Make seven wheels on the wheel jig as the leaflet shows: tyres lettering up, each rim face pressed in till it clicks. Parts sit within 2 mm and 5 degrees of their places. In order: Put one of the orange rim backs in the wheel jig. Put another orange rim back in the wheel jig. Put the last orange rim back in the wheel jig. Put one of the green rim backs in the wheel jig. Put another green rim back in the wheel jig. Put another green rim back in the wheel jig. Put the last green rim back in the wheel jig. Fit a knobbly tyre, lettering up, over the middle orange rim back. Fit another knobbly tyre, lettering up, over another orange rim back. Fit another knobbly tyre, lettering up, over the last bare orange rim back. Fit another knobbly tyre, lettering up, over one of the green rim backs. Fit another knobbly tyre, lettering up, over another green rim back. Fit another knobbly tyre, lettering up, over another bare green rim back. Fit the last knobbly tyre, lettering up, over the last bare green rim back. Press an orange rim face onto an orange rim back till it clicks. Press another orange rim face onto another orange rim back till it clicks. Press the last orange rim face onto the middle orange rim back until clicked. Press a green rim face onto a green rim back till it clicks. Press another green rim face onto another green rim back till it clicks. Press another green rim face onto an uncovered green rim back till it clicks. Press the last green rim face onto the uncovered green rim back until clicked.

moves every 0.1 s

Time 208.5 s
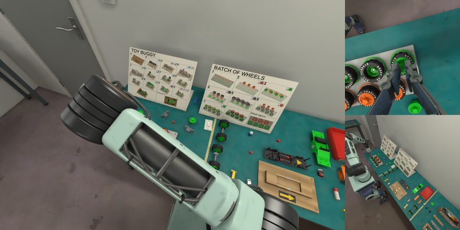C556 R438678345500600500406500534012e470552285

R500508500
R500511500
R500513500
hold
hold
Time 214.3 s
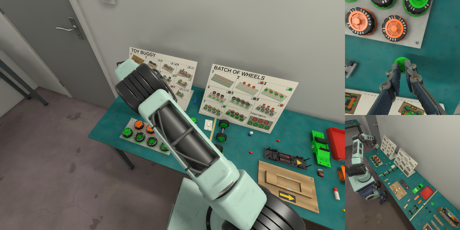C556 R451674377500600501400500492012e483563307

R504477462500505500500
R505485454499506500500e493459468
R505493452499506499500
R505500452499505499500
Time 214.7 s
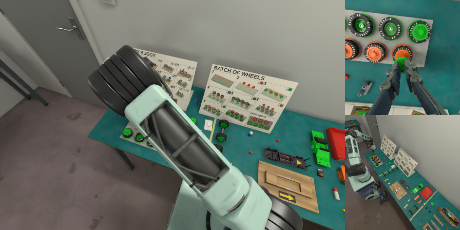C556 R453668357499600501400499501012e481545294

R505502451499505499500
R505505458499506499500
R504507467499506499500
R502509479499505500500
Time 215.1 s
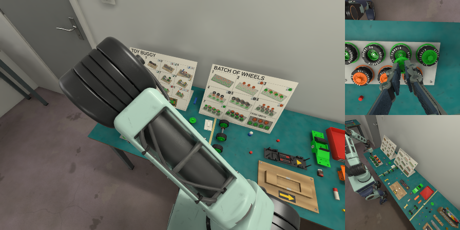C556 R455671340500600501400500509012e480537285

R501508489499503500500
R501505496
R500502499500501500500
hold
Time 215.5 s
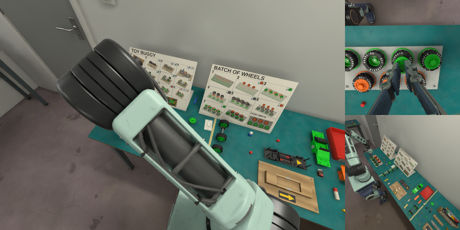C556 R455673339500600500401500511012e479537284

hold
R500503501
R500506501
R500508500
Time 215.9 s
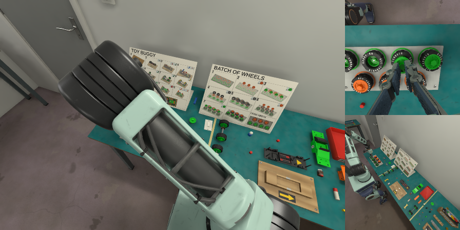C556 R455674339500600500401500511012e479538285

R500508500
R500508500
R500507500
R500507500
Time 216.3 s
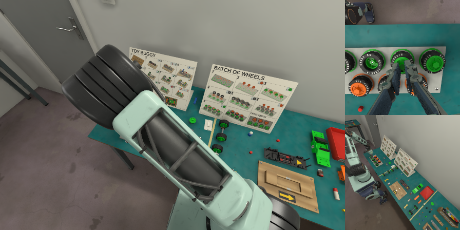C556 R455677339500600500401500511012e478540286

R500508500
R500508500
R500508500
R500511500
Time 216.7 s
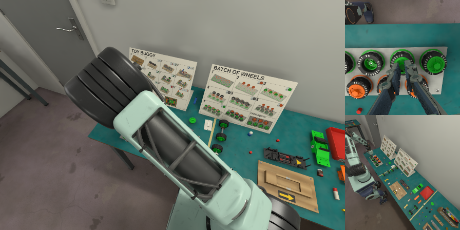C556 R455679339500600500401500511012e477542287

R500513500
hold
hold
R500507499
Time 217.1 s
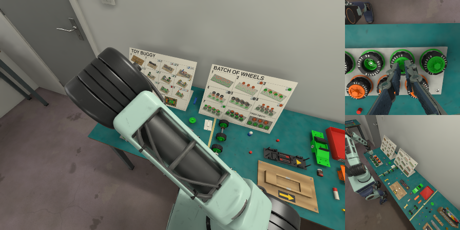C556 R455679340500600500401500512012e477542288

R500502499
R500498499
R500495500
R500495500
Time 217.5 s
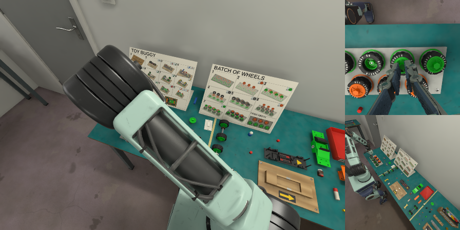C556 R455678339500600500401500511012e478541286

hold
hold
R500503500
R500506500
R500505500
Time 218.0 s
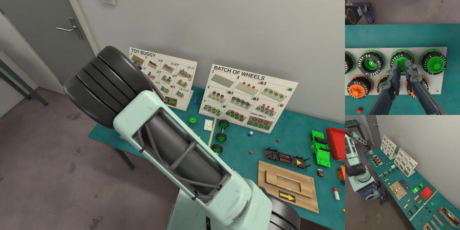C556 R455679339500600500401500511012e478541287

hold
hold
R500501500500500500515
hold
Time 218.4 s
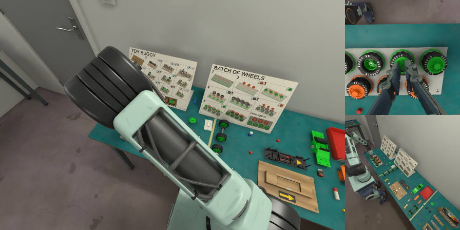C556 R455679339500600500401500511014e478541287

hold
hold
hold
hold
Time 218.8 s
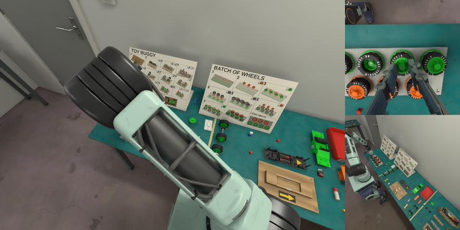C556 R455679339500600500401500511027e478541287

R500497500
R500491500
R507486502500499500500
R518485506
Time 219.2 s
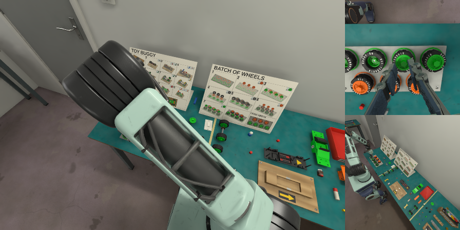C556 R458675339500600500401500510027e479539286

R531489512500499500500e515489506
R541495516500498500500e518491513
R546499517e522493518
R549499518500499500500e524494520
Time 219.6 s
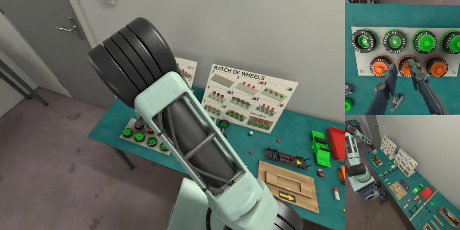C556 R476672346500600500400500508027e487534291

R549500517500499500500e524495519
R548500517500498500500
R548500518
R549500518500499500500
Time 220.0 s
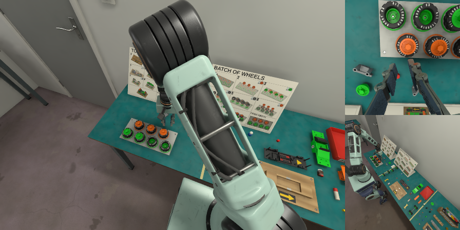C556 R497673354499600500400499506027e499532299

R548500517500498499500
R548500517
R548501517500499500500
R548501517500499500500
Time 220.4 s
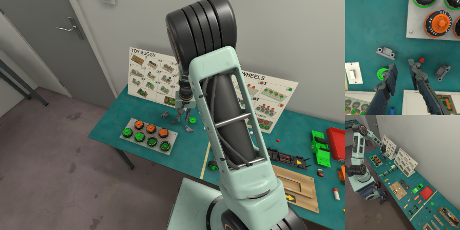C556 R518673361499600500400499504027e511532307

R544504517500498500500
R535509513
R524513508501499499500
R511513504501499499500
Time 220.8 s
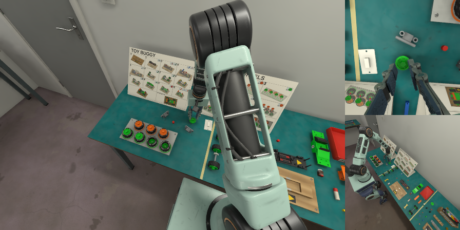C556 R531677366500600500400500502027e520536313

R503509502
R501504501500500500500
hold
hold
hold
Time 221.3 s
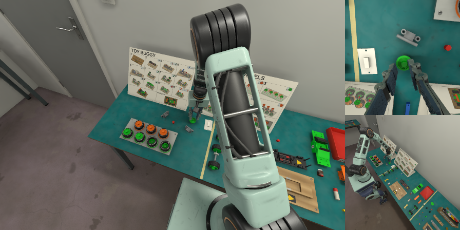C556 R532679366500600500400500501027e521538315

R498506501500497500500
R497511502500495500500
R498512501500496500500e496509505
R499510500e496507504
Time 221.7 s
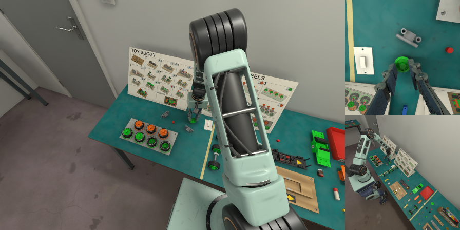C556 R531682366500600500400500496027e520540316

Re499504502
R500502500
hold
hold
R500500500500500500480
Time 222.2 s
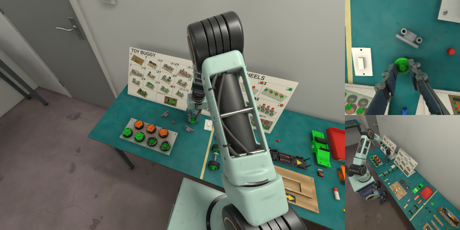C556 R531683366500600500400500496027e520541317

hold
hold
hold
hold
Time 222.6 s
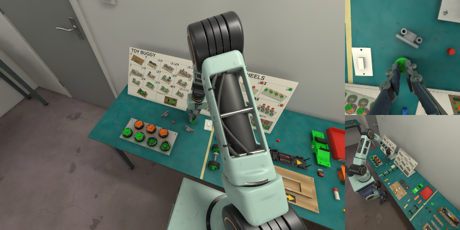C556 R531683366500600500400500496012e520541317

hold
hold
hold
R500494500
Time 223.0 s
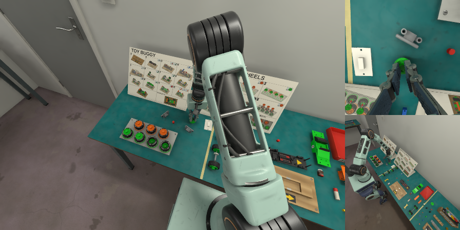C556 R531683366500600500400500496012e520541317

R500486500
R500476500
R497469498
R487468492
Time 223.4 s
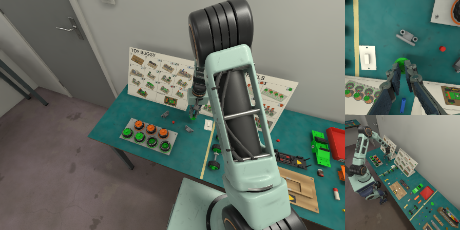C556 R530672366500600501400500496012e520535312

R476471485
R466482479
R461493476
R458500475
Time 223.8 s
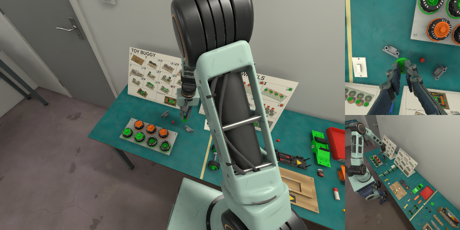C556 R515666357500600501400500496012e513527302

R457501474
R458500474
R458500474
R458500474499500500500e476498480
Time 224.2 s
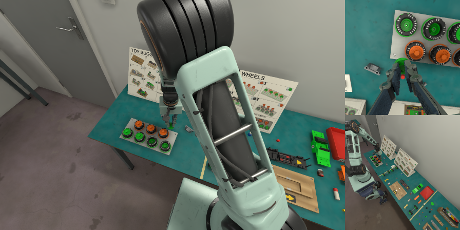C556 R496666345500600500400500496012e504525294

R458500475
R458501474
R460502475
R467508480
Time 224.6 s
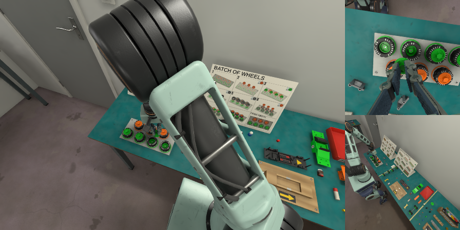C556 R478667335500600500400500496012e494525286

R475514485
R486515492
R494511497
R499506499
